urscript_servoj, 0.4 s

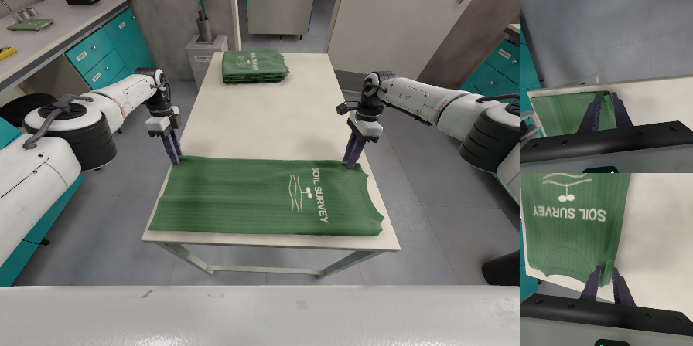R joints 80 25 -100 37 -80 88 -77, 554 -313 824, -26 1 -97, 97 -4 -26, 26. L joints 78 10 -102 11 -79 91 -92, 576 297 824, -26 1 -97, 96 -4 -26, 26. Torso joints 387. Base. Head 0 55. Camera 142 0 1346, 57 0 -82, 0 -100 0
servoj([1.3909, 0.4404, -1.7529, 0.6459, -1.3979, 1.5381, -1.3384]) # right
rq_move(202) # right
servoj([1.3612, 0.1811, -1.7725, 0.1942, -1.3836, 1.5852, -1.6029]) # left
rq_move(203) # left
set_torso([0.387])
set_base([0.000, 0.000, 0.0000])
set_head([-0.0011, 0.9582])

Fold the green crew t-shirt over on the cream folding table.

servoj([1.4245, 0.5000, -1.7528, 0.7720, -1.4125, 1.5161, -1.2725]) # right
rq_move(193) # right
servoj([1.4196, 0.3363, -1.7892, 0.5185, -1.3750, 1.5333, -1.4339]) # left
rq_move(193) # left
